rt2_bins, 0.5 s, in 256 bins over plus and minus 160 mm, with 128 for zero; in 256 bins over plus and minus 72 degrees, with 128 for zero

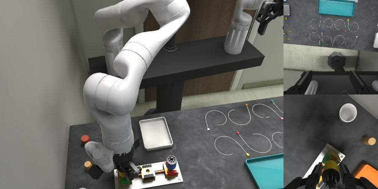R 655 -401 72, 0 0 -100, -87 -50 0, 43. L 441 152 320, 0 0 -100, 0 -100 0, 85. Camera 974 -413 691, -69 16 -71, 25 97 -2

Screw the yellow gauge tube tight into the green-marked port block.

0 128 128 128 128 128 180 125 128 128 128 128 128 128 0
